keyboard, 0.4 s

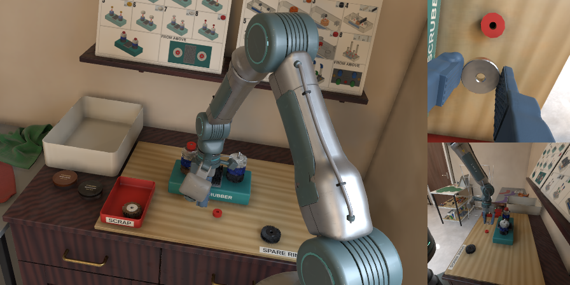R 53 781 897, -2 100 -8, -12 -8 -99, 38. Camera 855, 6 54 84, 99 -11 0

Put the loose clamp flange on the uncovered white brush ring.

> d27 r83 w30 x9
